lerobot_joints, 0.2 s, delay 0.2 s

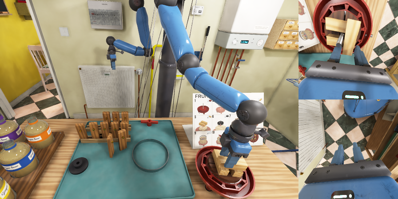R joints 14 -22 133 0 -111 -14, 284 -267 184, 0 0 -100, 0 100 0, 30. L joints 90 40 48 0 -88 -121, 80 795 154, -1 1 -100, 51 86 0, 41. Torso joints 813. Base. Camera 507 968 617, -37 -76 -53, -91 41 5
{"right_j1.pos": 14.1, "right_j2.pos": -21.5, "right_j3.pos": 132.8, "right_j4.pos": 0.0, "right_j5.pos": -111.3, "right_j6.pos": -14.1, "right_grip.pos": 32, "left_j1.pos": 89.9, "left_j2.pos": 40.0, "left_j3.pos": 48.4, "left_j4.pos": -0.5, "left_j5.pos": -88.0, "left_j6.pos": -120.6, "left_grip.pos": 43, "t1.pos": 813.0, "forward.pos": 0.0, "left.pos": 0.0, "turn_left.pos": 0.0}

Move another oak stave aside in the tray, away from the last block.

{"right_j1.pos": 14.2, "right_j2.pos": -21.5, "right_j3.pos": 132.8, "right_j4.pos": 0.0, "right_j5.pos": -111.3, "right_j6.pos": -14.1, "right_grip.pos": 32, "left_j1.pos": 89.8, "left_j2.pos": 39.7, "left_j3.pos": 49.9, "left_j4.pos": -0.5, "left_j5.pos": -89.2, "left_j6.pos": -120.6, "left_grip.pos": 49, "t1.pos": 813.0, "forward.pos": 0.0, "left.pos": 0.0, "turn_left.pos": 0.0}
